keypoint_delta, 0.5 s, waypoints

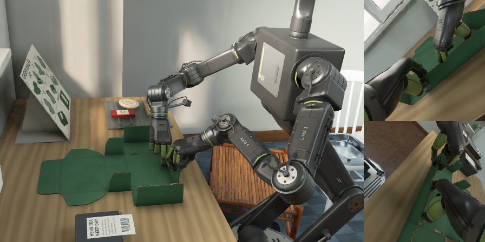R -15 717 1231, -3 99 11, 20 11 -97, 63, tips 15 7 124, 24 86 126, 6 85 125, -10 41 66, -21 39 59. L 33 683 1104, -26 97 -2, 96 26 6, 5, tips 15 -36 123, 23 -58 125, 6 -54 122, -9 -41 57, -22 -41 52. Base. Camera 739, 3 42 91, 100 -7 0

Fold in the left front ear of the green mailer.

R503516499498494516501503506t500500500i501507500m500504501r500500500l500500500 L500496503502501500493498500t500502501i500500500m500497502r499499501l500500500 B500500500
